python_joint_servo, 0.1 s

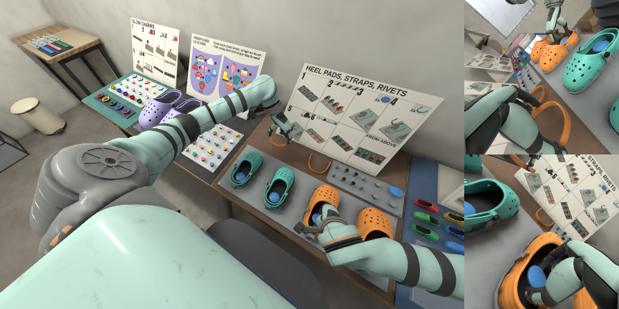R joints 62 43 -95 132 51 -110 145, 332 -94 36, 0 0 -100, 100 2 0, 20, tips 13 17 104, 12 62 105, 5 37 56. L joints 49 35 -32 75 112 -96 -31, 521 143 88, -1 0 -100, -1 100 0, 47, tips 13 1 105, 13 -79 106, 5 -37 57. Torso joints 290. Base. Camera 94 43 594, 43 35 -83, 57 -82 -5
right.servo_j([1.086, 0.757, -1.663, 2.301, 0.887, -1.920, 2.535])
right.gripper.move(0.020)
right.move_thumb(0.013, 0.017, 0.104)
right.move_index(0.012, 0.062, 0.105)
right.move_middle(0.005, 0.037, 0.056)
left.servo_j([0.854, 0.609, -0.553, 1.314, 1.950, -1.675, -0.537])
left.gripper.move(0.047)
left.move_thumb(0.013, 0.001, 0.105)
left.move_index(0.013, -0.079, 0.106)
left.move_middle(0.005, -0.037, 0.057)
torso.move(0.290)
base.move(0.000, 0.000, 0.000)

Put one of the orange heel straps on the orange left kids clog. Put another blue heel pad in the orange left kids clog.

right.move_thumb(0.013, 0.016, 0.104)
right.move_index(0.012, 0.063, 0.105)
left.gripper.move(0.032)
left.move_thumb(0.013, -0.005, 0.105)
left.move_index(0.013, -0.073, 0.106)
